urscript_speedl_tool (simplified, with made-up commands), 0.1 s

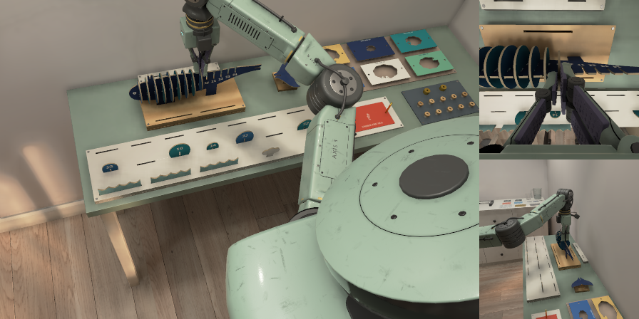R -25 842 796, 1 100 0, 95 -1 31, 3. Base. Camera 971, 8 85 52, 100 -9 0

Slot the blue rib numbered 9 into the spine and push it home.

speedl(in_tool([0.000, 0.000, 0.000, 0.01, 0.04, 0.00]), a=5)
rq_move(219)
set_base([0.000, 0.000, 0.00])
